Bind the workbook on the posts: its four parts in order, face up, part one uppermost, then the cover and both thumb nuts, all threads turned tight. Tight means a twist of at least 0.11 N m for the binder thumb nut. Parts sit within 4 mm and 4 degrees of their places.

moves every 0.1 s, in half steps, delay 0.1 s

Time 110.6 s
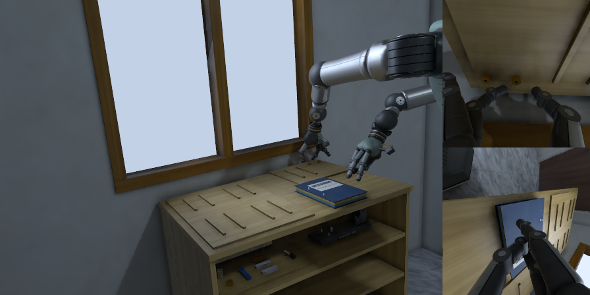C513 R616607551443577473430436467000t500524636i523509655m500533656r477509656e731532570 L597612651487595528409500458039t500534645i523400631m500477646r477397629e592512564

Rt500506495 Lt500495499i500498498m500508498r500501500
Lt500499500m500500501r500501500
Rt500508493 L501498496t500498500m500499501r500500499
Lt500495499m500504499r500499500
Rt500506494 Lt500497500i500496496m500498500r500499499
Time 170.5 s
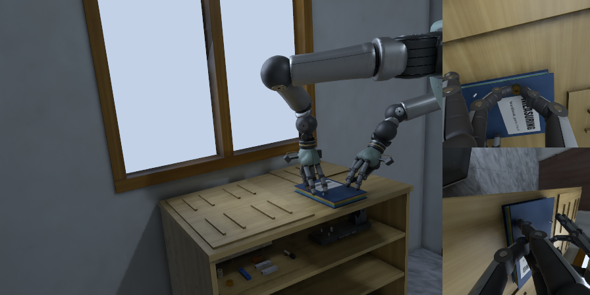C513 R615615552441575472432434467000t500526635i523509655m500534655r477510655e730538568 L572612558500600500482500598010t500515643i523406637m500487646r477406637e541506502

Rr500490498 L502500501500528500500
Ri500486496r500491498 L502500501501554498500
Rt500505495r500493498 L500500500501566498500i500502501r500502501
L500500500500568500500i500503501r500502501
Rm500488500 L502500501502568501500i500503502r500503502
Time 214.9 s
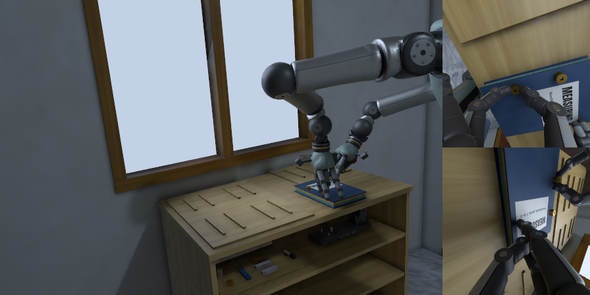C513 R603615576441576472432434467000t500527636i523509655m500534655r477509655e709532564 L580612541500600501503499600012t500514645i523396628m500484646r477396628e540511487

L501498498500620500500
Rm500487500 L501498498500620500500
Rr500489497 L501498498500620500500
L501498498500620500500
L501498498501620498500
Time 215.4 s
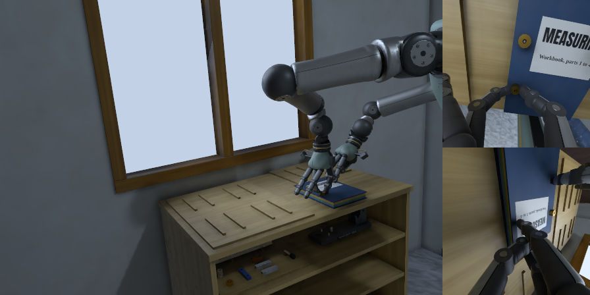C513 R603615576441576472432434467000t500526635i523509655m500534656r477509655e709532564 L581612540500600500592500540012t500514645i523396628m500485645r477396628e540512487

Rm500488499r500488497 L501498498501592498500
Ri500489498 L500498500500544500500
hold
hold
Ri500490497 L500498500502500501500
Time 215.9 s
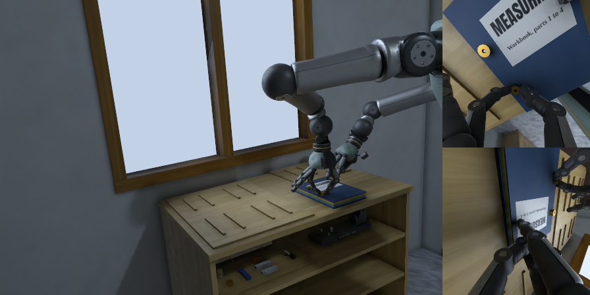C513 R603615576441576472432435467000t500526636i523509656m500534656r477509656e709532564 L581612540500600500597500477012t500514645i523396628m500485646r477396628e540511487

Rt500506496
L500498500500500500500
Rm500488498 L500498500500496500500t500501500m500506498
Rm500488499r500490497 L500498500500488500500t500499500m500501500
R509518498t500505495 L500498500500460500500t500500499m500499500
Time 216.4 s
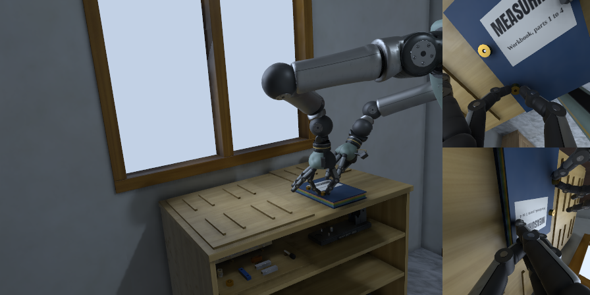C513 R603614576441575472432434467000t500527636i523507655m500534656r477508655e709532564 L581612540500600501597500478012t500515645i523396628m500485646r477396628e540511487

Ri500493498r500491497 L502498501500420500500t500500499
R507516498i500494498m500487500 L502498501500392500500m500499500
Rt500505495i500494497 L502500501500382500500t500501500m500499500
Ri500495497r500492497 L501500498500380500500m500498500
L501498498499382502500
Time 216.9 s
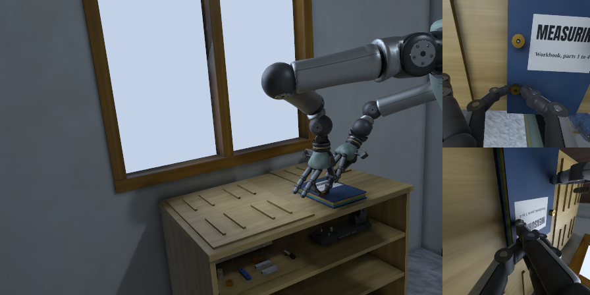C513 R603614576441576472432435467000t500526636i523507656m500535656r477508655e709532564 L581612541500600501587499550016t500517645i523396628m500483646r477396628e540511487

Ri500494496m500488499 L501498498499384502500t500501500m500499500
R507516498i500492496 L500500500500382500500m500501500
Ri500491496r500490497 L501500498500382500500t500503500
Rt500506496i500492497r500489497 L501498498500382500500i500501501m500501500r500501501
R507516498i500493498m500488499 L501498498500380500500m500500501
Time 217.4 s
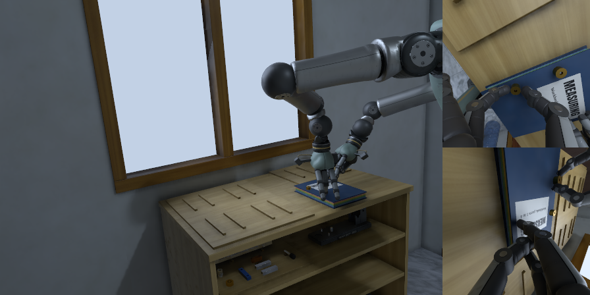C513 R603615576441576473432435467000t500526636i523510654m500534656r477509655e709532564 L580612540500600501494499600018t500518645i523396628m500482646r477396628e540510487

Ri500492498 L500498500500382500500m500499501
Ri500491498m500488498 L501500498500382500500e502512494
Rt500505495m500488499r500489497 L501500498500382500500e502512494
R507516498i500490498 L501500496498382501500e500510500
Rm500487500 L500498500499380502500
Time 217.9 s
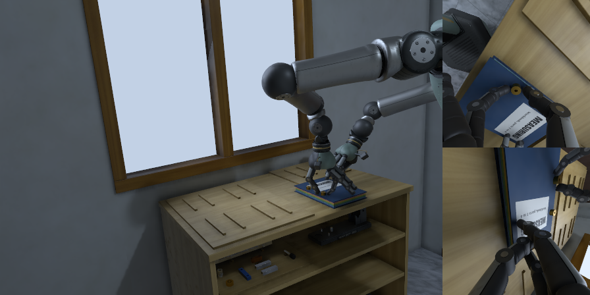C513 R603615576440576473432435467000t500527636i523510654m500535655r477509655e709532564 L581612540500600501408500540021t500520645i523397629m500481647r477397629e540511487

Rt500505495i500489498 L500498500500380500500
Rt500505495i500488497r500490498 L501500498500380500500
Ri500489498 L501500498500382500500
Rm500488499 L502500499500382500500
R505518497i500490498r500489497 L502498499500382500500
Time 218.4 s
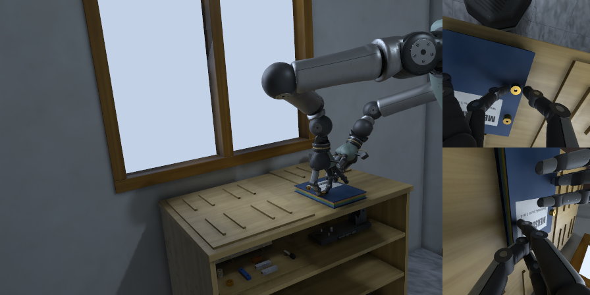C513 R603615576441576472432434467000t500526636i523510655m500534656r477509656e709532564 L580612540500600501424500435021t500520645i523397629m500481647r477397629e540510487

Rr500488496 L502498501500382500500
R505518497t500506496i500491498m500488499 L500498500499382502500
R505516497i500492498r500489497 L501500498499380502500e501516496
Rr500490497 L502500499500400500500
Rt500505495i500491497 L502500499500436500500
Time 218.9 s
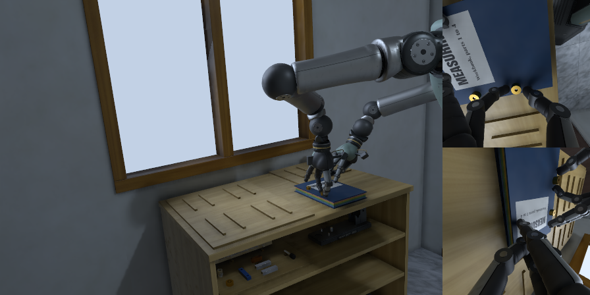C513 R604615576441576472432435467000t500526636i523509656m500534656r477509656e709532564 L580612540500600501524501403021t500520645i523397629m500481647r477397629e540511487

Rr500491497 L500498500500462500500
Ri500492498r500490497 L500498500500468500500
Ri500491497 L501498498500470500500
L502500499500470500500
L502500499500470500500e503516497
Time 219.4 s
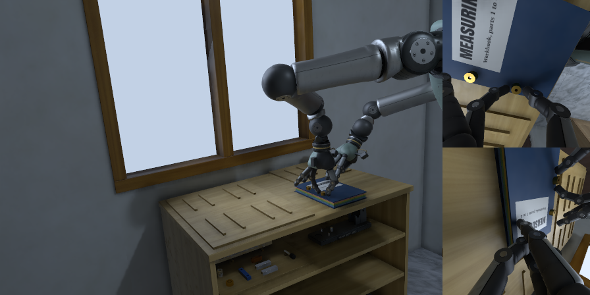C513 R603615576441576472432435467000t500526636i523509656m500534656r477509655e709532564 L581612540500600500563500422021t500520645i523397629m500481647r477397629e540511487

Rr500491497 L502498501500472500500e507550481
L501498498500480500500e509552477
Ri500490497m500488498
hold
R507518498t500506496r500490497
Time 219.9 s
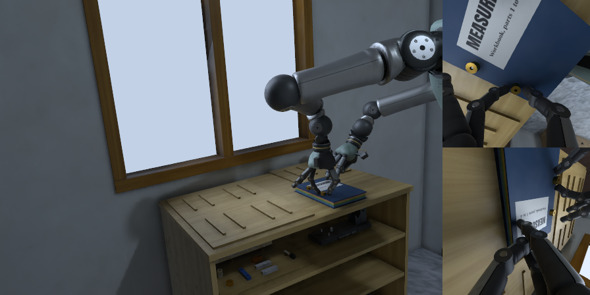C513 R603615576441576472432435467000t500526636i523509655m500534655r477509655e709532564 L581612540501600500578500437021t500520645i523397629m500481647r477397629e541519483

Rt500505496m500488499
Lt500494500i500499499m500507500r500499499
Ri500489497r500489497 Lm500511496
Rt500505495m500487500 Lm500511496
Lm500511496
Rm500487500r500490497 Lt500495499m500511496
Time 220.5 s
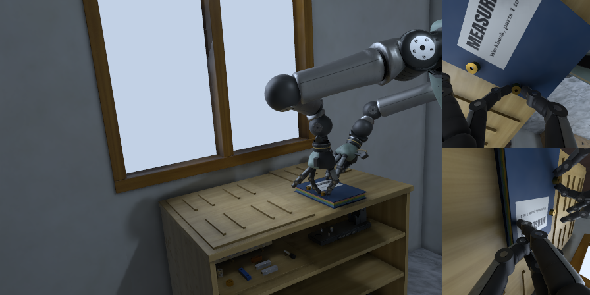C513 R603615576441576472432434467000t500527635i523509655m500534656r477509655e709532564 L581612540500600500577500437013t500517646i523396628m500485646r477396628e541519484

Rt500505495 Lt500493499
Lt500491498
Rm500488499r500490498 Lt500490497
Lt500489496
Rm500488499
Rt500506496i500489497
